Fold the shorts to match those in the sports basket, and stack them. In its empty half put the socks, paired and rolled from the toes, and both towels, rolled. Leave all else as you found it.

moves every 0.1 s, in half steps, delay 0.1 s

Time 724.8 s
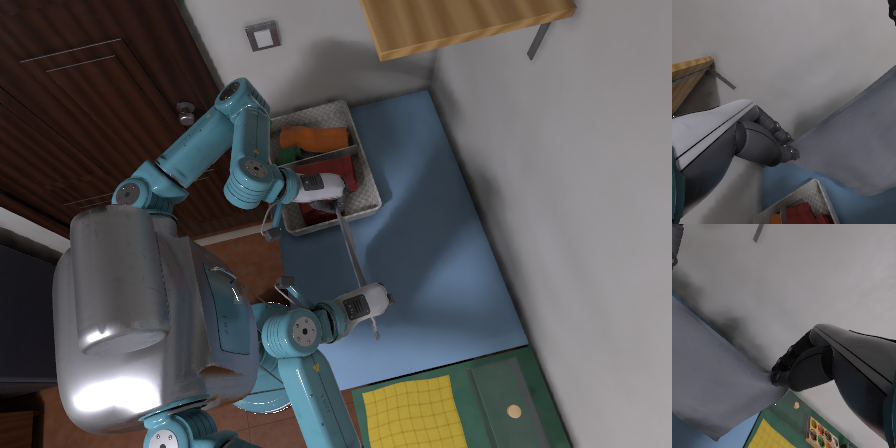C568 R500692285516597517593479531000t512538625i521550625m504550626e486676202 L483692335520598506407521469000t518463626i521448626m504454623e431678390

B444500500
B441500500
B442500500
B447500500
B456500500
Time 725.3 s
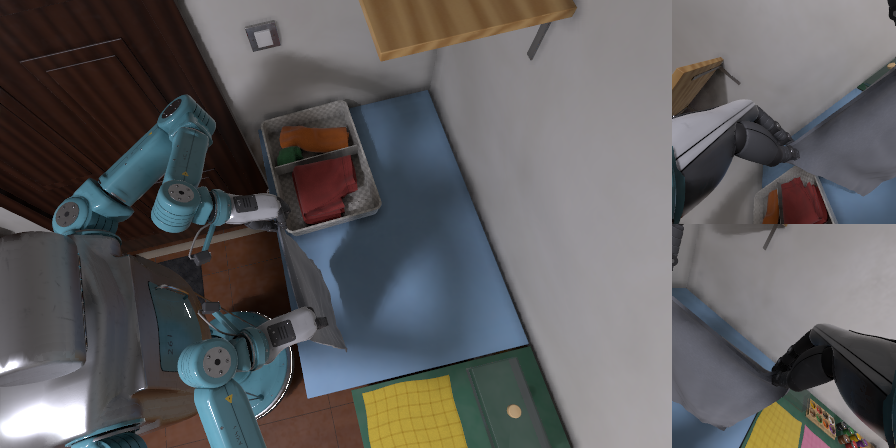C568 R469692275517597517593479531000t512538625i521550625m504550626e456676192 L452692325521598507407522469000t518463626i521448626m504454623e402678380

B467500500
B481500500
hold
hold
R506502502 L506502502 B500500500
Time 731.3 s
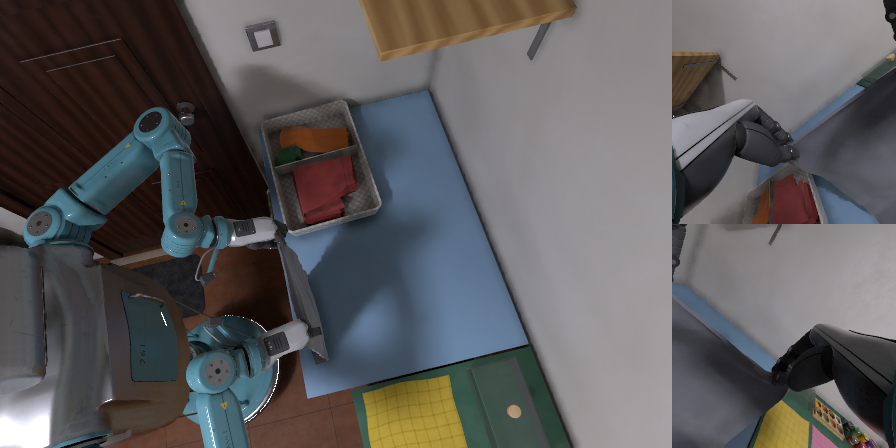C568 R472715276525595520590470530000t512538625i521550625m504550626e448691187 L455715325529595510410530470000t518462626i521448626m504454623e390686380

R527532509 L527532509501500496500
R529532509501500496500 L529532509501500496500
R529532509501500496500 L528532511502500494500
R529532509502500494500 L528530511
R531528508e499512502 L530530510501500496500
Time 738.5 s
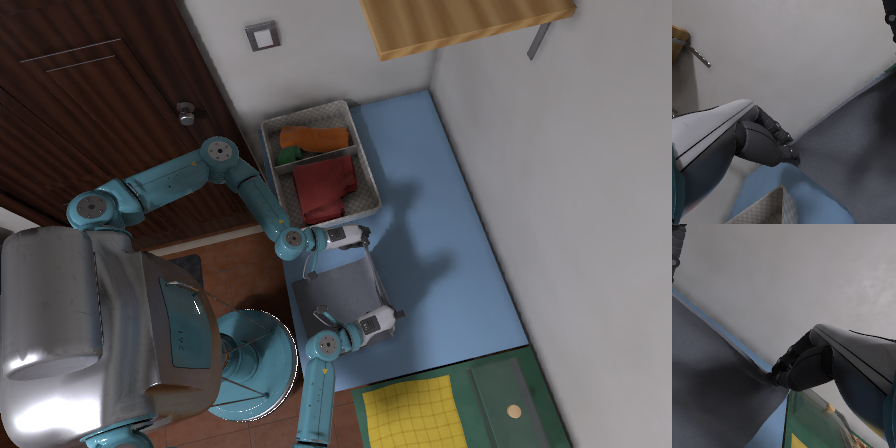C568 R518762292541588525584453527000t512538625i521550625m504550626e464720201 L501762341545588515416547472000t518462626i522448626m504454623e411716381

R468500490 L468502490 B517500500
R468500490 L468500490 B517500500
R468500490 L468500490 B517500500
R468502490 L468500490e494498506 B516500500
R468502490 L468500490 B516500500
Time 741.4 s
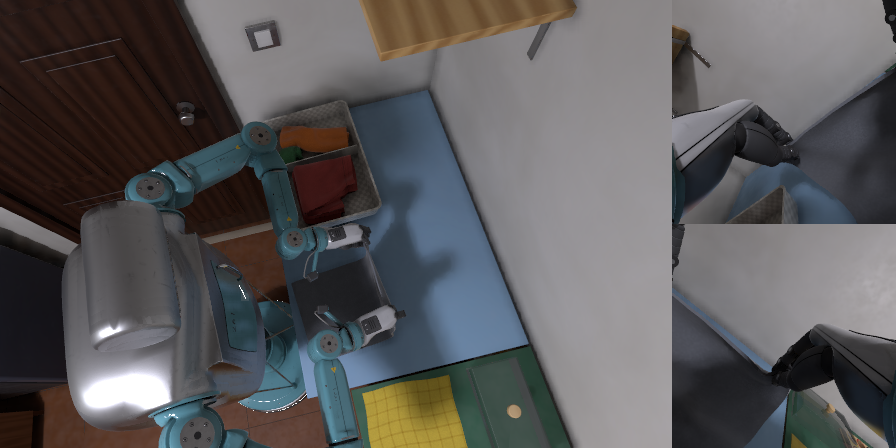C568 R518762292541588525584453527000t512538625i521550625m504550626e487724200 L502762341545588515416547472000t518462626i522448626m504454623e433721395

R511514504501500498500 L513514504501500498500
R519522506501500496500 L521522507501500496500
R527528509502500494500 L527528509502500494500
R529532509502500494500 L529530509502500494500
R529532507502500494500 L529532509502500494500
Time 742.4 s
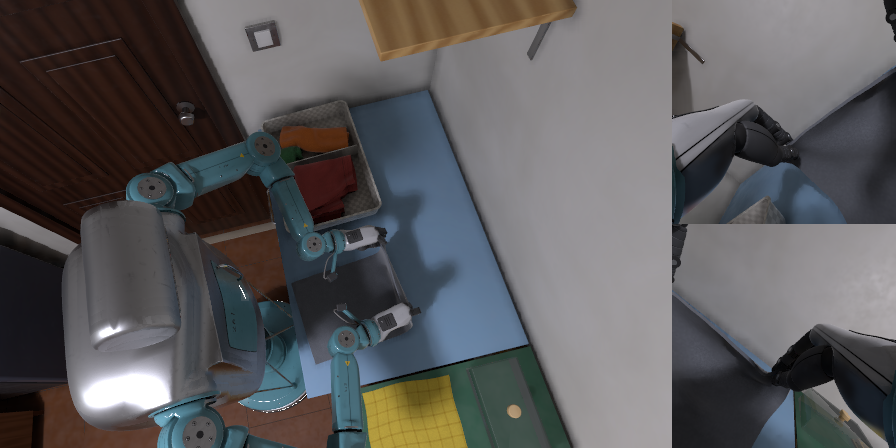C568 R531777296548584527580446526000t512538625i521550625m504550626e486730206 L515777345552584518421555473000t518462625i522448626m504454623e434726390

R530530510502500494500e500510519 L529530509502500494500
R529532509502500494500 L528530511502500494500
R529532509502498492500 L529530509502500494500
R531532508502500492500 L532532510502500494500
R534530511502500492500 L536530512502500492500
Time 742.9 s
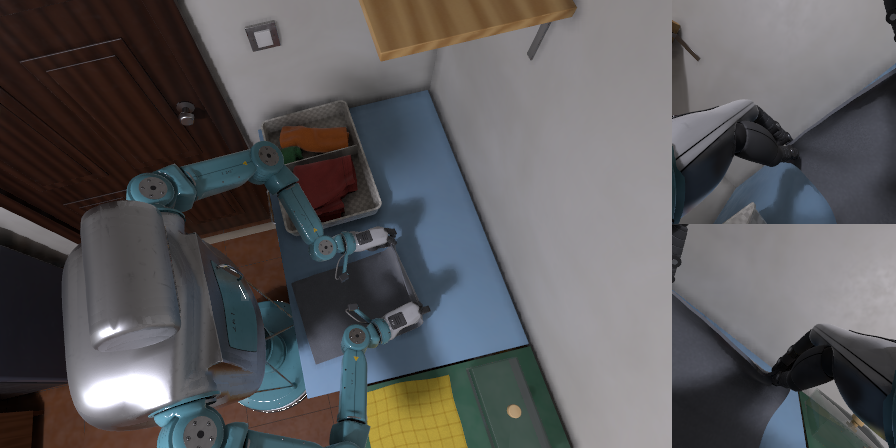C568 R539784298552581529577441526000t512538625i521550625m504550626e485733210 L522784348555581519423558474000t518462625i522448626m504454623e435730386

R536530512502500492500 L536530514502500492500
R536530512502500492500 L534532511502500492500
R532530510502500492500 L532530510502500492500e512512470
R527532509502500492500 L527532509502502492500e510512470
R519534506502500492500 L519534506502502492500e506516468
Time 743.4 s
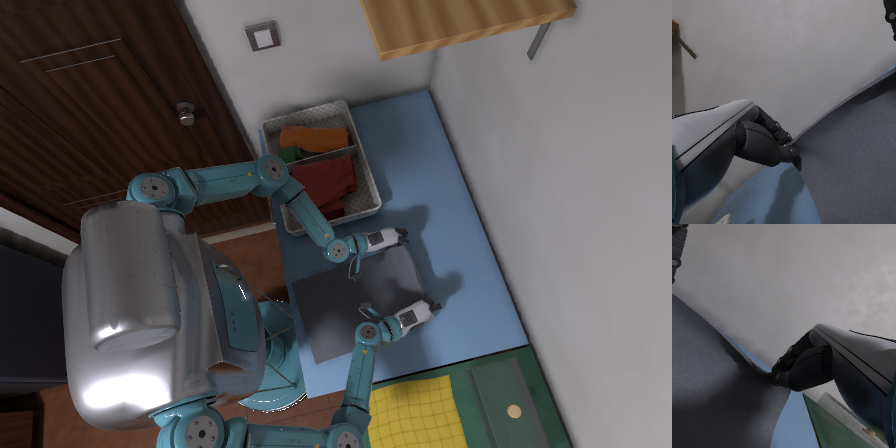C568 R549793302558576531572435524000t512538625i521550625m504550626e483739220 L532793351561576521428565476000t518462625i522448626m504454624e438734377

R510536503502500492500 L507536504503500490500
R497540497504500487500 L496538501504498487500
R485542493505502483500 L485542495505500483500
R475536492506500483500 L476536490506500483500
R470526490504500487500e482518511 L470528490504500487500
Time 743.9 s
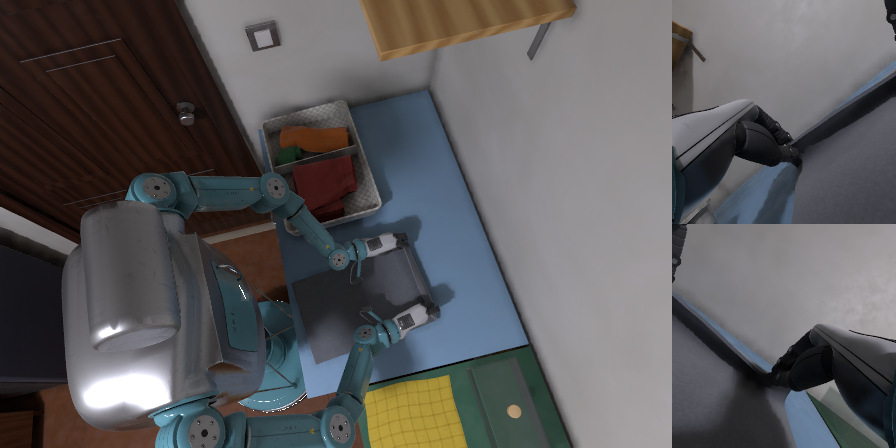C568 R547802301566567533564426521000t513538625i521550625m504550626e477745226 L531803351570568524436574479000t518461625i522447626m504453624e436742367

R471518491502500492500e489510501 L471518493502500492500
R477510493 L477510493501500496500
R487506494501500498500 L487506496501500498500
L494502498
hold
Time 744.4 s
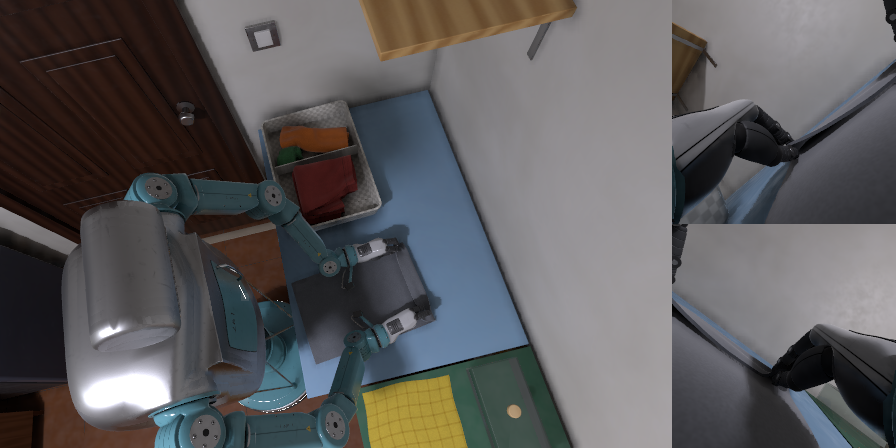C568 R543805300569564535561423520000t513538625i521550625m504550626e476747226 L526805349573564524439577480000t518461625i522447626m504453624e434745366

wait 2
R500498500t505527488i499485493m500492495
Rt504515494i500495497m500500497
R500496500t503500498i501508500m500508499
Rt504494499i502511500m501510500
R500496500t503493500i501511500m501509500
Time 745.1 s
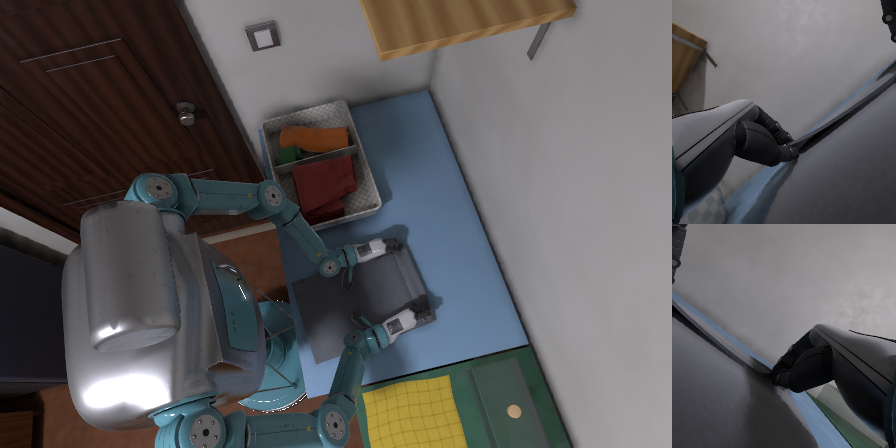C568 R543805300569564535561423520000t512538624i521552625m504554625e476747226 L526805349573564524439577480000t518461625i522447626m504453624e434745366

R500496500t502493501i500508500
R494496498t500497500i500502500m500502500
R487498496
R483500495t500501500m500499500
R485500495i500499500
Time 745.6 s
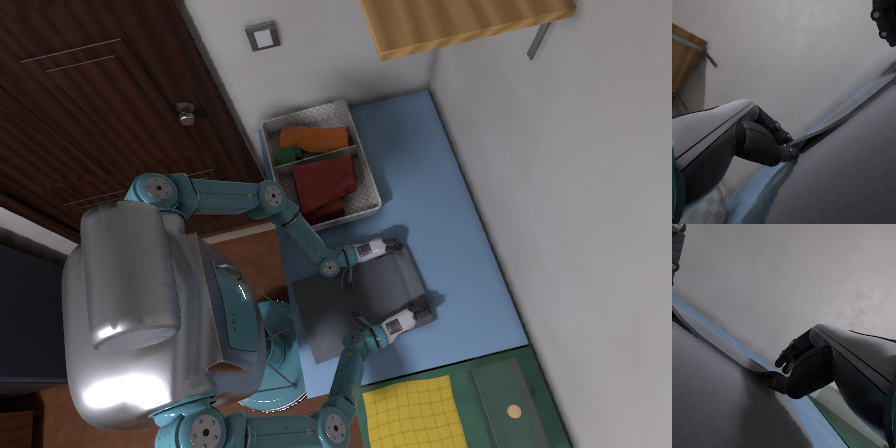C568 R541804299569564534561423520015t515532624i521562625m504562625e475747223 L526805349573564524439577480000t518461625i522447626m504453624e434745366

R485500495
R485500495
R485500495
R485498495
R489494496
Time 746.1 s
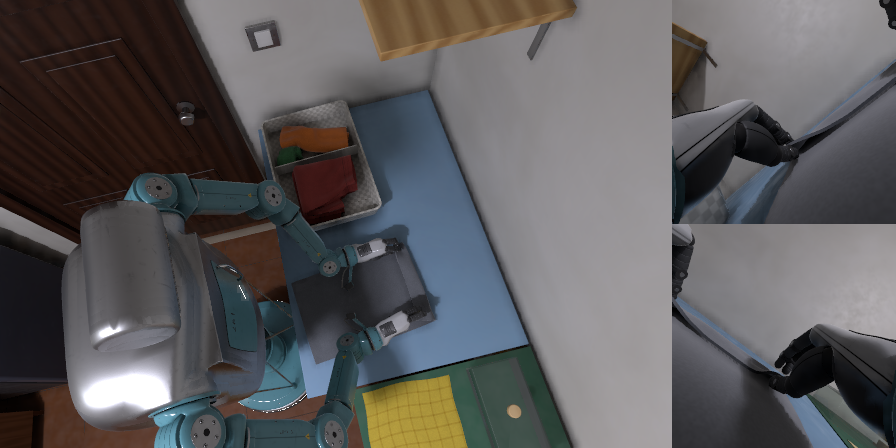C568 R537804298569564535561423520014t515533624i521561625m504562625e475748221 L526805349573564524439577480000t518461625i522447626m504453624e434745366

R492490498
R496486499
R496486499
R498490499
hold
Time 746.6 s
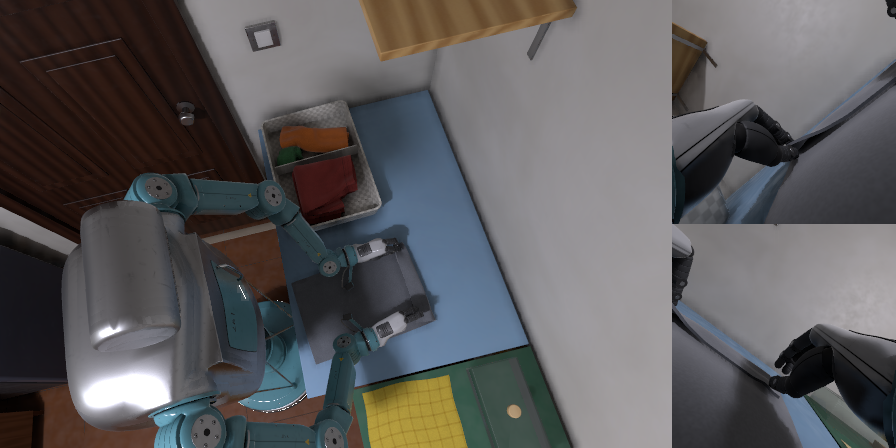C568 R535801297569564535561423520014t515533624i521561625m504562625e475747218 L526805349573564524439577480000t518461625i522447626m504453624e434745366

hold
hold
L496500499
L492500498
L490500497
L492500499
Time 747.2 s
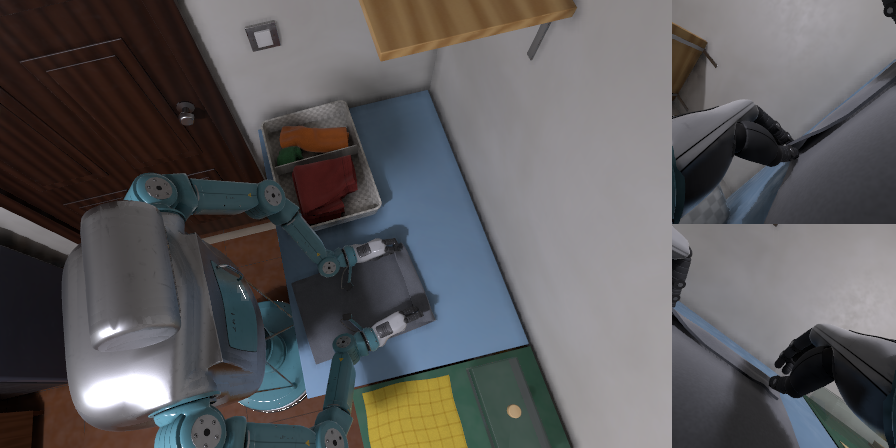C568 R535801297569564535561423520014t515533624i521561625m504562625e475747218 L525805349573564524439576480000t518461625i522447626m504453624e433745367

hold
L498500499
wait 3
L500498500t500474489i498520492m500503498
Lt499486494i499509496m500496500
L500496500t498501498i500496498m500488501
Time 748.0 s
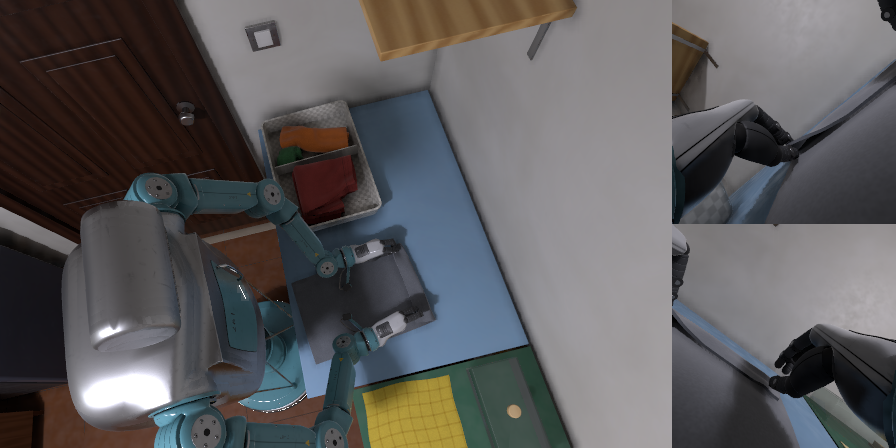C568 R535801297569564535561423520014t515533624i521561625m504562625e475747218 L524805348573564524439577480000t518461625i521447626m504453624e433745367

L500496500t498506499i501491500m500486502
Lt497508499i500490499m500486502
L500496500t498507500i500493499m500493501
L494496498t499503500i500498499m500498500
L489498496i500501500m500501500
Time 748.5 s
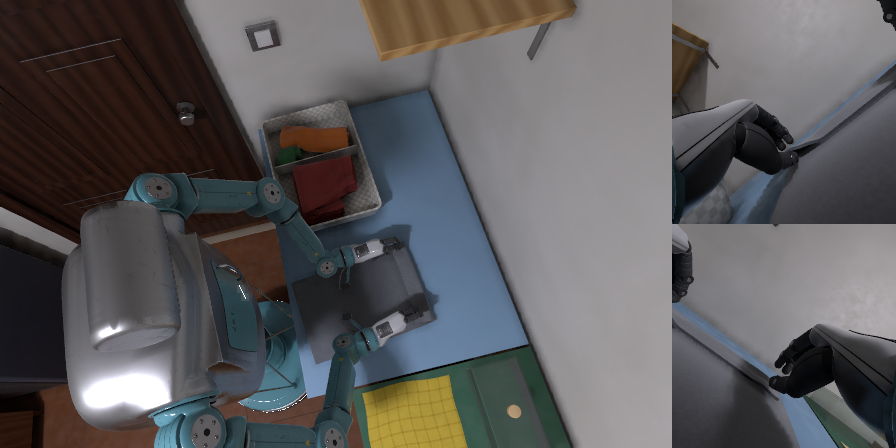C568 R535801297569564535561423520014t515533624i521561625m504562625e475747218 L524804348573564524439577480015t515468624i521437625m504437625e433745368

L485500495t500499501
L483500495
L482500496
L483500495e498498506
L485500495e501498504
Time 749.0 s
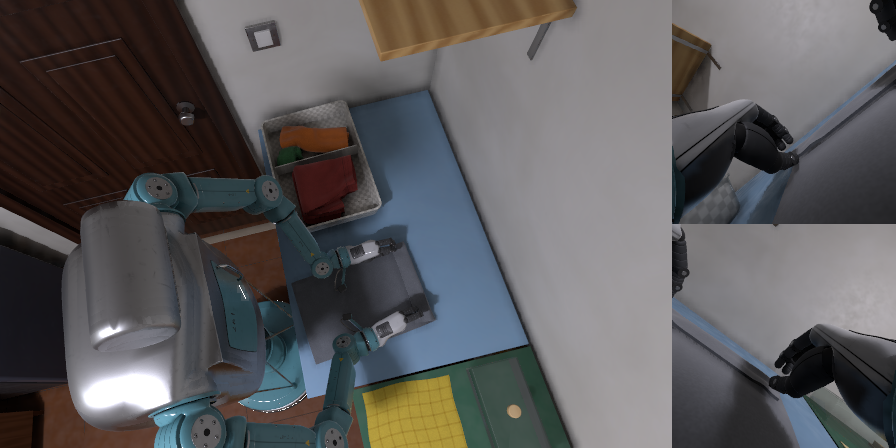C568 R535801297569564535561423520014t515533624i521561625m504562625e475747218 L520804347573564524439577480014t515468625i521438625m504438625e431745371

L487498496
L490494497
L492488498
L496486499
L496488499
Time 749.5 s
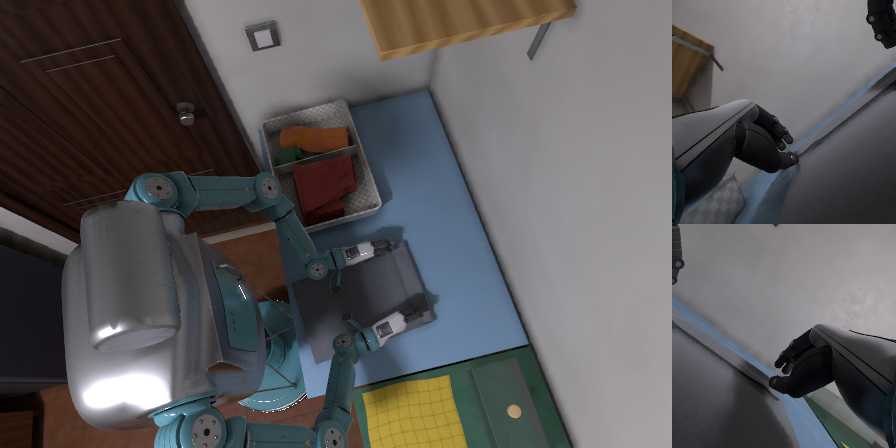C568 R535801297569564535561423520014t515533624i521561625m504562625e475747218 L517802346573564524439577480014t515467625i521438625m504438625e431745372

L498492499
hold
hold
hold
R502496501496502505500t500493500i500506500m500506500 L503494499498500506500t500506499i500495500m500495500
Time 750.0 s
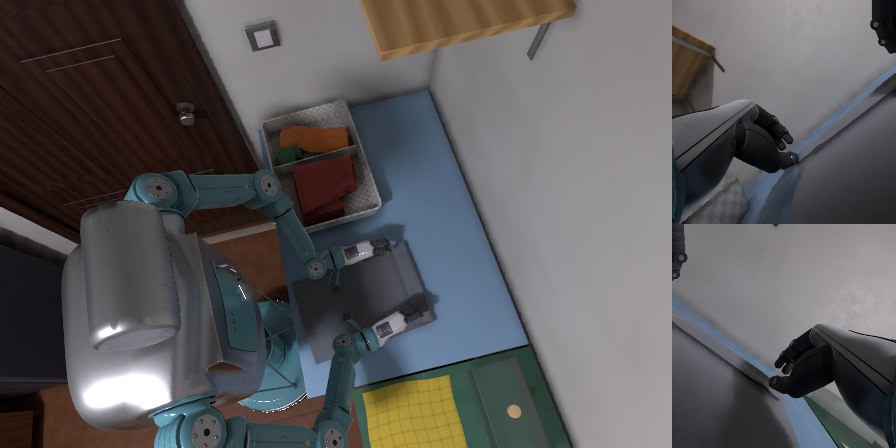C568 R535801297569564535561423520014t515533624i521561625m504562625e475747218 L517801346573564524439577480014t515467625i521438625m504438625e431744374

R504490501492504512500t500492500i500508500m500508500 L508488496496500513500t500508499i500492500m500492500
R508482502488504519500 L512482495493500521500t500507500i500493500m500493500
R510478503483506526500e527472488 L514480494491500529500
R511478504483506528500e530468493 L518478497490500530500
R511482504483506528500e527470500 L518482495488500530500
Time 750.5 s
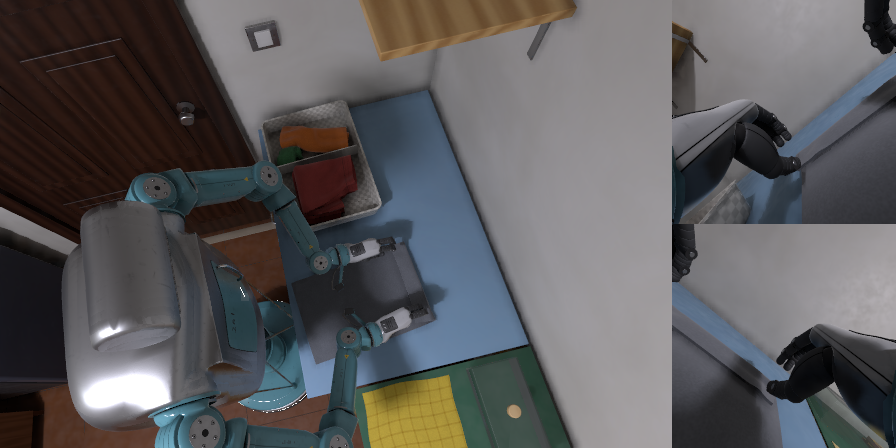C568 R537797297557579523575438525029t515525624i521569625m504569625e480742215 L519797345558579520425562475030t515475625i521431625m504431625e433738379

R511488504484504531500e525470506 L518486495490500532500
R513492506484504531500e526470510 L520492496490500532500
R515496507486502531500e527470515 L522494497490500532500
R515498505490500532500 L522498497490500532500
R518498504490500532500 L522498497490500532500
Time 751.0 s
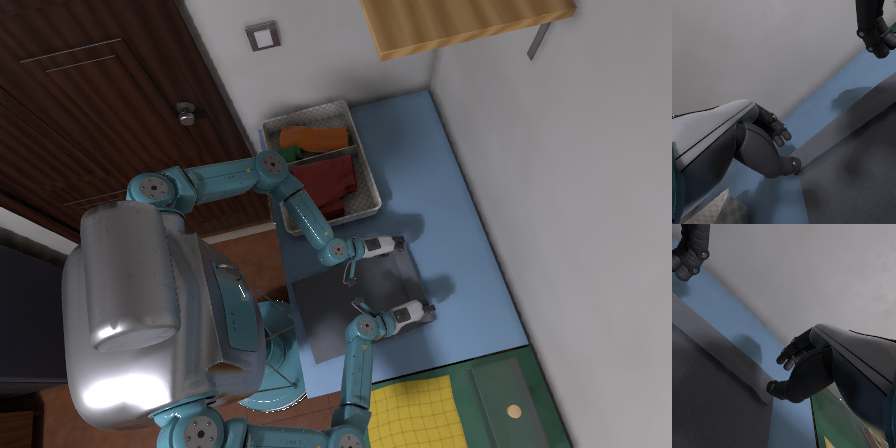C568 R539796298536593511588462530029t515525624i521569625m504569625e485736217 L523795344536592512412538471030t515475625i521431625m504431625e438732380

R517500505490500532500 L522500497490500532500e531468487
R518500508490500532500 L525500500490500532500e533466481
R521502507490500532500 L527504500490500532500e531472474
R523504507490500532500 L525506500488500532500e532476466
R523506507490500532500 L525506500488500532500e530480459
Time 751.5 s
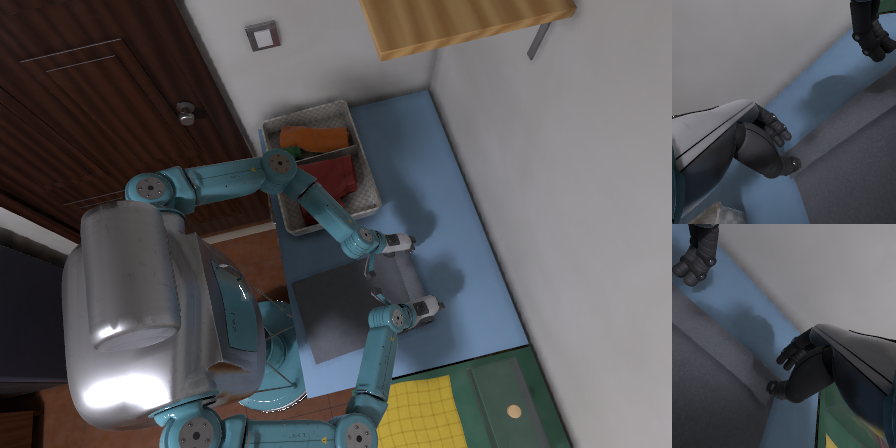C568 R543797300505600501595495532029t515525624i521569625m504569625e492726226 L529797343505600502405505468030t515475625i521431625m504431625e447723374

R519506506491502527500 L521504498491500527500
R513506506494500519500 L515504499494500519500
R505504504497500510500 L507504498
R502500501
L500500500500500500500
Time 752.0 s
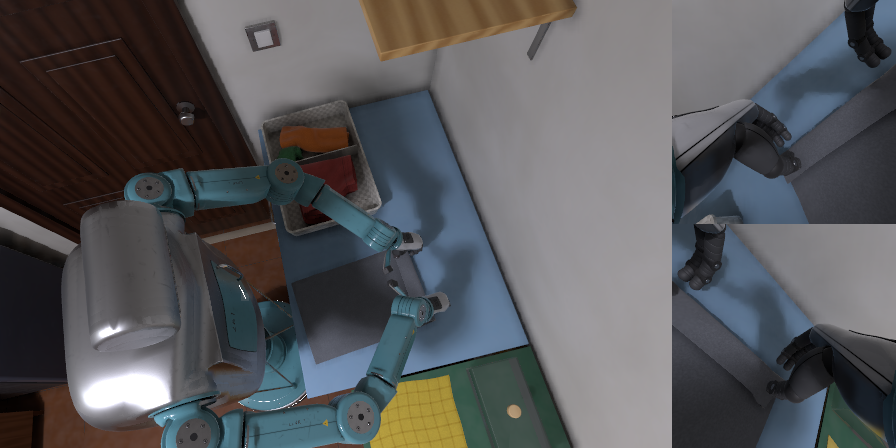C568 R546798301490599496594511532029t515525624i521569625m504569625e493724234 L532797343490599497406490468030t515475625i521431625m504431625e452721367

hold
hold
R504502501502500501500i500499500m500499500 L505504504i500501500m500501500
R506506502 L511510506
R506514502 L510516503
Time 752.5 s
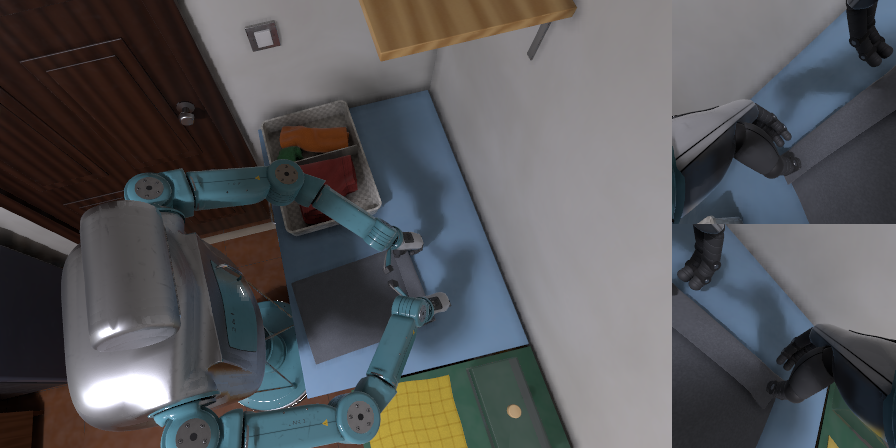C568 R546798301490599497594510532029t515525624i521569625m504569625e493724234 L533798343490599497406490468029t515475625i521431625m504431625e452722366

R504522499t500501500 L506522502
R502526501 L502528501
R500530500 L502530501500500500500
R500528500 L500528500
R500522500 L500520500
